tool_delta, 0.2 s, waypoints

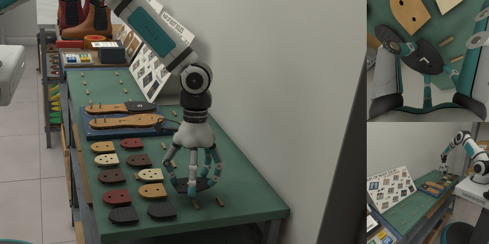R 71 584 931, 5 99 -15, 97 -1 26, 78, tips 0 -49 147, 115 -37 127, 28 37 147, -29 37 147, -112 -37 129. Base. Camera 641, 3 42 91, 100 -8 0

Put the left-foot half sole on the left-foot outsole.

R537496478500502500485t500515497i501500499m488487496r514485494l500500500 B500500500
